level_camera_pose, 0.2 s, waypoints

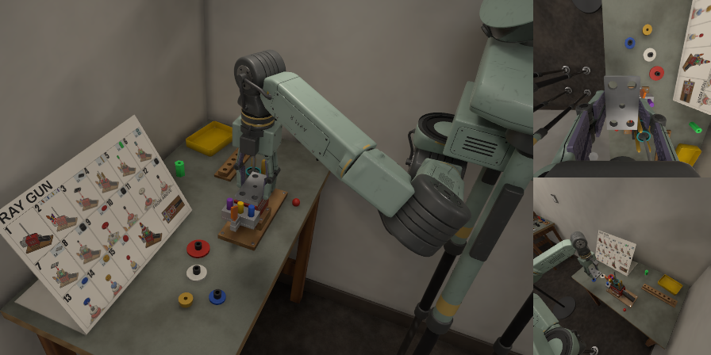R 8 550 699, 1 100 0, -92 1 38, 51. Base. Camera 1571, 4 61 79, 100 -6 0
R502637425501600500408501538051 B500500500

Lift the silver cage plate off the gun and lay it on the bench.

R502649418501600500408501538046
